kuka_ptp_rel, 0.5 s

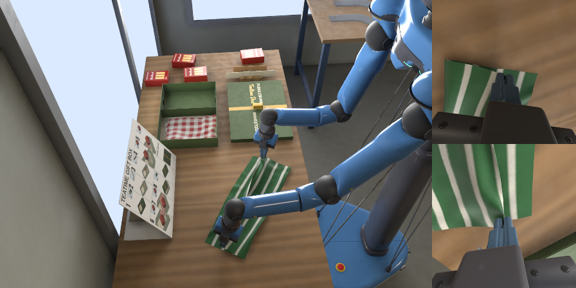R joints -12 8 97 1 -101 -55, 485 -124 49, 5 3 -100, 92 -38 4, 2. L joints 9 33 58 0 -79 58, 667 308 49, 21 3 -98, 90 -39 18, 3. Torso joints 740. Base. Camera 633 1012 1397, 4 -66 -75, -100 -1 -4

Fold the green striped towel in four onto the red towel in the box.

R: PTP_REL {A1 2.38, A2 6.41, A3 -12.52, A4 -0.80, A5 2.75, A6 -3.42}
R: GRIP(30.3)
L: PTP_REL {A1 -1.50, A2 4.13, A3 -11.74, A4 -0.23, A5 9.93, A6 2.45}
L: GRIP(29.5)
